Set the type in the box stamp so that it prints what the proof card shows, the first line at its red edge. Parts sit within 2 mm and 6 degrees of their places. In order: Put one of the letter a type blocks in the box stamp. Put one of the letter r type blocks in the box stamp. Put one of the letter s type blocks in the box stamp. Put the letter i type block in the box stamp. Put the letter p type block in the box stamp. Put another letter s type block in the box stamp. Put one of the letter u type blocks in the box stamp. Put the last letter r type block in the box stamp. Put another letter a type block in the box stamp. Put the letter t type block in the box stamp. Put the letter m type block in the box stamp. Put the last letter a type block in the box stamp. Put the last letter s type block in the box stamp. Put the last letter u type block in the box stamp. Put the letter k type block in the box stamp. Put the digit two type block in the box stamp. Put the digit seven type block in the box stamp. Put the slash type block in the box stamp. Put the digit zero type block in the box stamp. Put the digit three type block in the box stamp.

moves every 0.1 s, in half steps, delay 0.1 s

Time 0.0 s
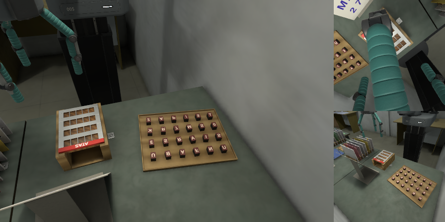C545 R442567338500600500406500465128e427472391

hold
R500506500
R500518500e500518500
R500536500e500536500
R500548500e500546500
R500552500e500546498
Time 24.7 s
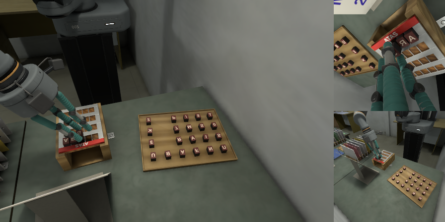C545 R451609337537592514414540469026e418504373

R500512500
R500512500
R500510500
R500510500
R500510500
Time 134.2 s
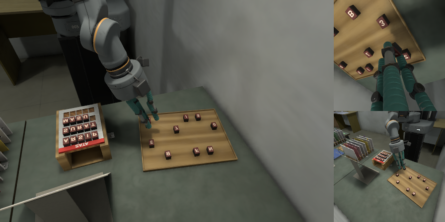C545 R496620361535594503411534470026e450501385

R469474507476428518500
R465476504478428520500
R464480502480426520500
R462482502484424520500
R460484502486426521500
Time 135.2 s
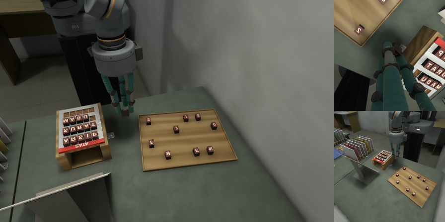C545 R477608362505600496512495401026e446491396

R454490495499426524500
R454492495503426525500
R454494493505426525500
R456496493505426525500
R458496494507428525500
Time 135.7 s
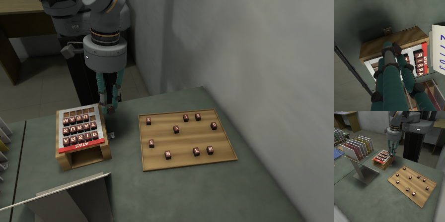C545 R464605360487599492578505437026e445490397

R459498492511428525500
R461502492515428526500
R465506492515430526500
R473508493514438524500
R481512494514450520500
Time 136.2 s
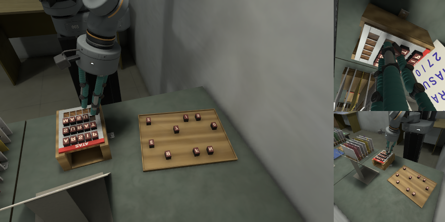C545 R453606358471595489596529501026e447492396

R490512495510464515500
R498508496507474509500
R500504500504486504500
hold
R500500500
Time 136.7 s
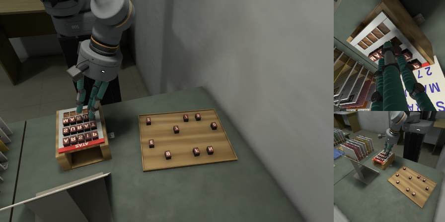C545 R450608357464592486586539533026e451494394

R500500500500500500500
R500500500
hold
R500504500
R500510500
R500512500
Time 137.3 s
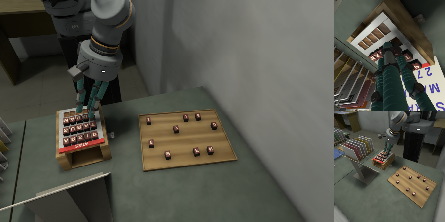C545 R450608357464592486586539533026e451494394

R500512500
R500512500
R500510500
R500510500
R500512500
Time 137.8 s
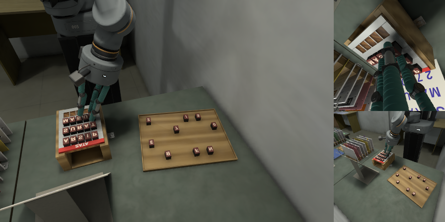C545 R450611357464592486586539533026e452496392

R500508500
hold
hold
R500500500500500500510
R500500500500500500504
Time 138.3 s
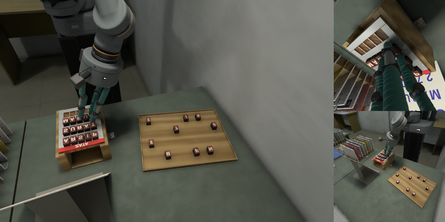C545 R450613357464592486586539533026e453497392

hold
hold
R500500500
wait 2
R500494500
R500488500
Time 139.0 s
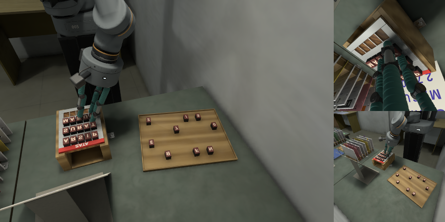C545 R450613357464592486586539533030e453497392

R500482500
R504476502500502500500
R515474506496512496500
R527478511493526491508
R535486516490540485500
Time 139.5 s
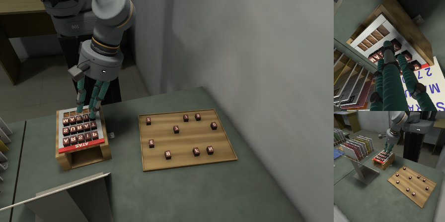C545 R452608357465593487588538529031e451494395

R536494518486550480500
R538498520484562478500
R540502522485572474500
R542506523487576472500
R542506521489578473500
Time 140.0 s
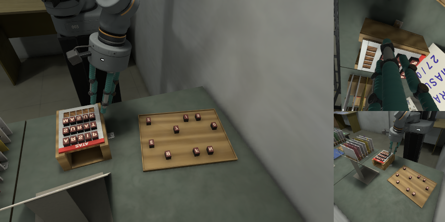C545 R460606362475596489596524485039e450491398

R542508519493580475500
R544510521497578475500
R544512519499578476500
R544512517501580476500
R544514517503580476500
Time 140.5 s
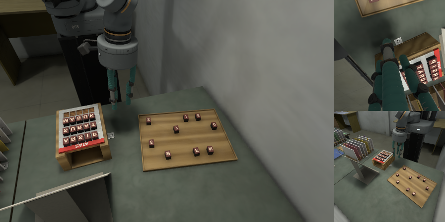C545 R473608368493600494557499418039e450490399

R545516515505580476500
R543518513508580479500
R541518512512580479500
R541520510514578479500
R537524508516578480500
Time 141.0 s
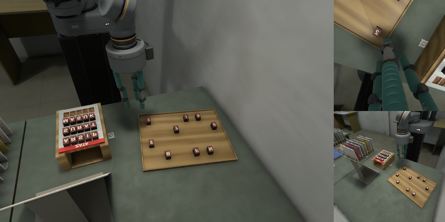C545 R485613372510599499485500401039e452492398

R534526506518578480500
R530528503520576480500
R524530501524576480500
R518532498526574483500
R513528495526564485500
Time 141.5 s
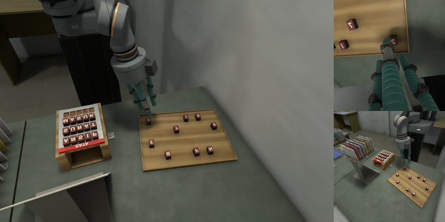C545 R493619374525597502429520432039e453498392

R508524497522554486500
R504516496517540490500
R500508496513528491500
R500504496507514495500
hold
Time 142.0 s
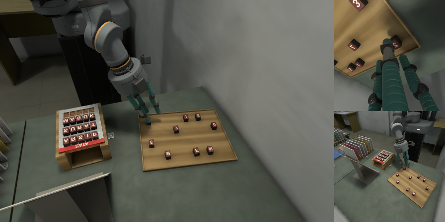C545 R496626373538593506409538483039e449505388

hold
hold
R500512498502498498500
R500524496
R500526496
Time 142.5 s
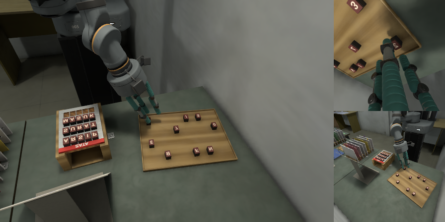C545 R496627373539592507409539485039e448506387

R500516500
R500508502
R500502500500500500500
hold
R500500500502500500486
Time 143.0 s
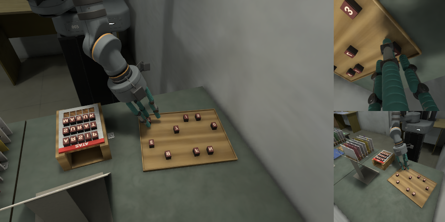C545 R496631373539592507410540484039e449510386

hold
R500500500500500500500
hold
hold
hold
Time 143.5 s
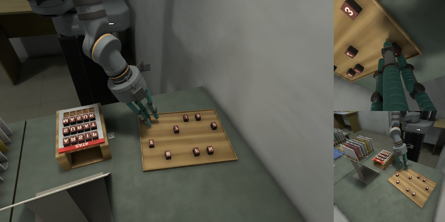C545 R496631373539592508409540485027e449510385

R500486500500500500495
R498470500
R492452499500498500500
R480440498500496500500
R456432493500494500505
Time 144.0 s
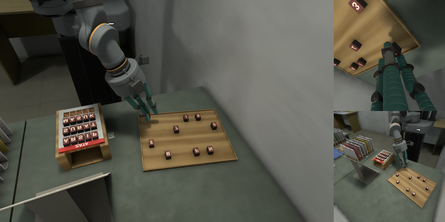C545 R495623373539592508410540484027e447505387

R431432489500494500500
R411442484502492502500
R399454483502492502500
R395466481502492502500
R393474480502492500500
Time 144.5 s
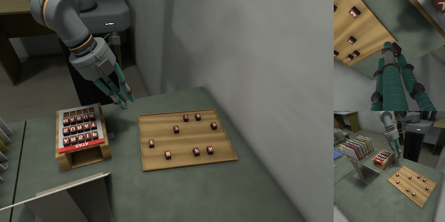C545 R474608369539592510411540478026e431492391

R391482480500494500500
R390488480500494502500
R391496480500492502500
R397502481500492502500
R413508485502492502500
